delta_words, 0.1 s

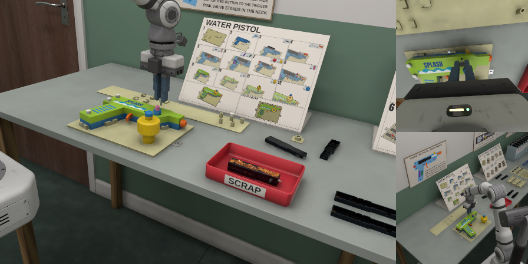R -80 322 865, 0 100 0, 88 0 -47, 12. Base. Camera 397, 3 44 90, 100 -8 0

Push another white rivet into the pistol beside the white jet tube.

R down 17 tipaway 0 close 12 B500500500
